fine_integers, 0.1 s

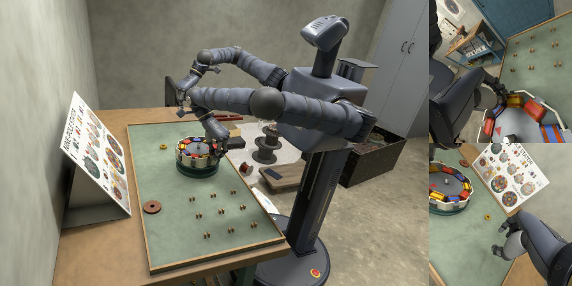R 480 -289 175, 0 1 -100, 92 39 0, 20, tips 15 22 124, 15 72 126, 6 44 74, -10 40 66, -21 39 59. L 454 23 103, -5 4 -100, 54 -84 -6, 0, tips 15 -40 125, 24 -54 126, 6 -54 126, -10 -43 56, -22 -42 51. Base. Camera 795 808 628, -34 -81 -48, -93 34 9
48012,-28938,17513,-17350,-26173,-83,2025,1476,2245,12408,1491,7184,12570,634,4355,7404,-1025,4025,6575,-2142,3896,5929,45394,2310,10312,-29598,-8773,517,0,1459,-4010,12454,2392,-5351,12586,631,-5443,12568,-987,-4297,5595,-2179,-4179,5103,0,0,0

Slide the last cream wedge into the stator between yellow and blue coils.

48045,-28934,17495,-17348,-26171,-81,1967,1463,2254,12410,1471,7182,12567,602,4308,7432,-1028,4027,6528,-2072,3893,5882,45409,2291,10799,-29601,-8773,520,496,1459,-3710,12454,2392,-5751,12586,631,-5843,12568,-1015,-4236,5608,-2127,-4140,5106,-3,-4,-4
